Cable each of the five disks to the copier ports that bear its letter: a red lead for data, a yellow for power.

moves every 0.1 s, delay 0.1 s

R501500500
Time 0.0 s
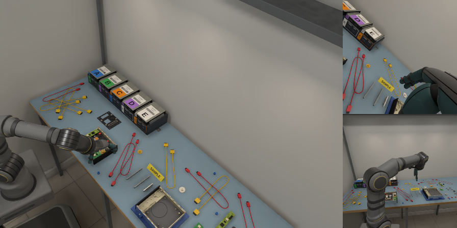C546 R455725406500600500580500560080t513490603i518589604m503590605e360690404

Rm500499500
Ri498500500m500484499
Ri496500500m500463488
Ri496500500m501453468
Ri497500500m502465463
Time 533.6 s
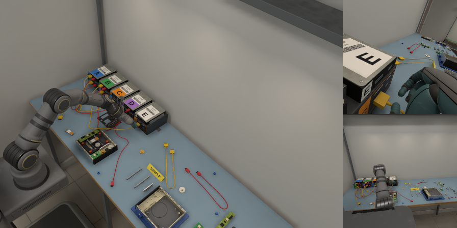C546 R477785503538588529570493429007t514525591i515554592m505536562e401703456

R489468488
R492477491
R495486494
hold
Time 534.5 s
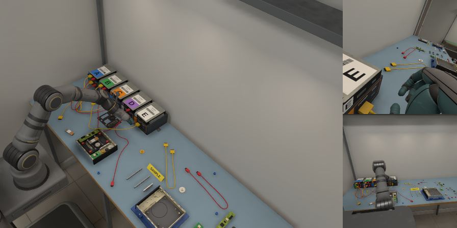C546 R473775499538588528570493429008t514524591i515554592m505536562e397694449

R478499513500494500500e487495501
R466499519501490500500
R452499526501486500500
R442498532501483500500
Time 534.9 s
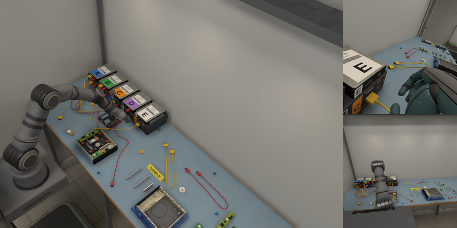C546 R466775503536588531575493434008t514524591i515554592m505536562e394693449

R436498536501481501500
R433498537501481501500
R432498538501480501500
R432499538501480501500
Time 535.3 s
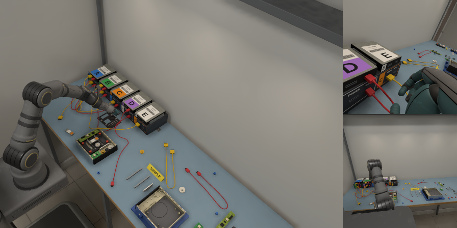C546 R447774514529588538586494449008t514524591i515554592m505536562e387690449

R432498539501480501500
R433499538501480501500
R437502537501481501500
R442507535501482501500
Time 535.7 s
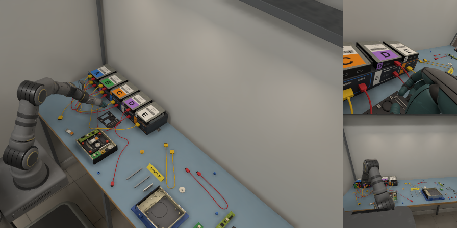C546 R426774526520588544594494468008t514524591i515554592m505536562e382689449

R451515532500485501500
R461522528500488501500
R472528523500491501500
R481530517501494500500
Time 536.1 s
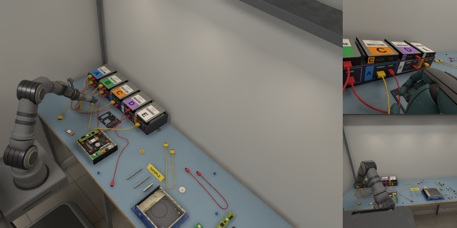C546 R411778536513588546598495483008t514524591i515554592m505536562e379691453

R490526512501496500500
R496521507
hold
hold
